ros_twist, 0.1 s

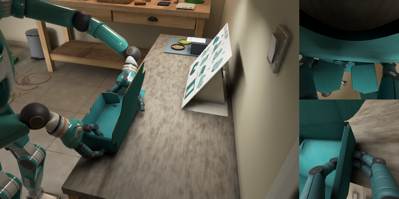R 565 -76 823, 54 41 -74, 17 -91 -38, 19, tips 0 -22 145, 12 15 145, -12 13 143. L 565 138 833, 5 -77 -63, 100 4 2, 126, tips 0 84 140, 12 -82 142, -12 -83 142. Base. Camera 837 -563 1383, -18 80 -57, 97 24 2

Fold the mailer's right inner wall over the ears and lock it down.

right_twist: {linear: {x: 0.004, y: 0.001, z: -0.030}, angular: {x: -0.01, y: -0.22, z: 0.00}}
right_gripper: {position: 0.003}
right_thumb: {thumb_x: 0.000, thumb_y: 0.024, thumb_z: -0.020}
right_index: {index_x: 0.000, index_y: -0.023, index_z: -0.013}
right_middle: {middle_x: 0.000, middle_y: -0.016, middle_z: -0.011}
left_twist: {linear: {x: 0.000, y: 0.000, z: 0.000}, angular: {x: 0.00, y: 0.00, z: 0.00}}
left_gripper: {position: 0.126}
left_thumb: {thumb_x: 0.000, thumb_y: 0.000, thumb_z: 0.000}
left_index: {index_x: 0.000, index_y: 0.000, index_z: 0.000}
left_middle: {middle_x: 0.000, middle_y: 0.000, middle_z: 0.000}
cmd_vel: {linear: {x: 0.000, y: 0.000}, angular: {z: 0.00}}
